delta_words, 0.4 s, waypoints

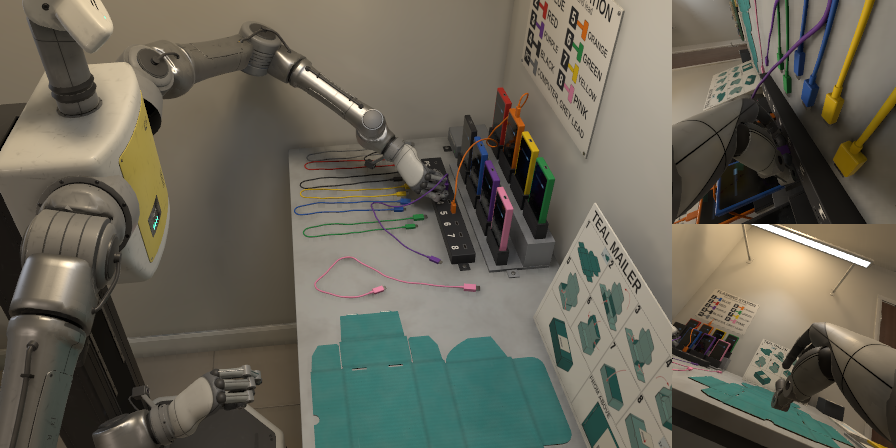R -176 931 663, 81 44 38, 47 -88 2, 9, tips 17 33 122, 18 68 124, 7 47 81, -11 44 71. L 232 989 1278, 86 49 13, -12 -5 99, 7, tips 17 -35 122, 18 -67 124, 7 -49 67, -11 -46 60. Base. Camera 1025, -3 65 76, 100 4 0

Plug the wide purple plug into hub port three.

R right 0 tipaway 0t500500500i500500500m500500500r500500500 L left 23 up 13 near 7 tipaway 1 cw 4 tipleft 3 open 1t500500500i500500500m500501505r500501504 B500500500
